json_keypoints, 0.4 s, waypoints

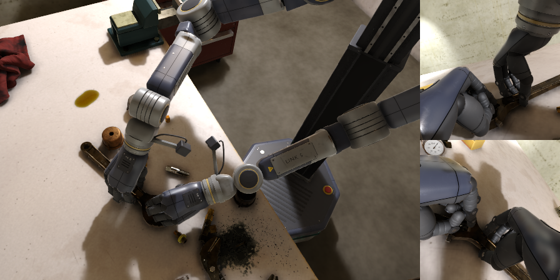R 616 -343 15, 1 -1 -100, 100 6 1, 20, tips 16 26 125, 26 62 126, 3 59 125, -13 56 121, -28 57 109. L 619 -287 26, 32 -61 -72, -81 22 -55, 0, tips 21 -44 80, 17 -49 125, 6 -44 75, -10 -40 66, -23 -39 59. Camera 797 -78 773, -47 -22 -86, -54 84 8
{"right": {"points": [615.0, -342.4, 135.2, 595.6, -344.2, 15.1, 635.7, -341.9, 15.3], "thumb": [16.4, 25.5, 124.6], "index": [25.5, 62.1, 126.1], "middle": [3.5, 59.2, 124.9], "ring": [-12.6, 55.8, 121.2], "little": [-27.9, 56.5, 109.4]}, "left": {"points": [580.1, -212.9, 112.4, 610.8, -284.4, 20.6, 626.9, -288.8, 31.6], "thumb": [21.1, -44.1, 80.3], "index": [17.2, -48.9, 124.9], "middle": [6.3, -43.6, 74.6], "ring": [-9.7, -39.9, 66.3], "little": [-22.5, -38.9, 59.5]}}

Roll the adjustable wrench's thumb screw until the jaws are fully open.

{"right": {"points": [615.4, -339.1, 131.3, 603.2, -340.1, 11.3, 627.8, -338.4, 11.3], "thumb": [16.0, 63.2, 109.0], "index": [20.1, 38.6, 116.1], "middle": [4.0, 51.6, 121.4], "ring": [-11.8, 49.8, 118.7]}, "left": {"points": [581.0, -218.4, 118.8, 610.5, -288.8, 25.7, 626.7, -293.3, 36.4], "thumb": [21.2, -44.7, 80.9], "index": [17.0, -48.1, 124.9], "ring": [-9.7, -39.9, 66.2], "little": [-22.3, -38.6, 59.4]}}
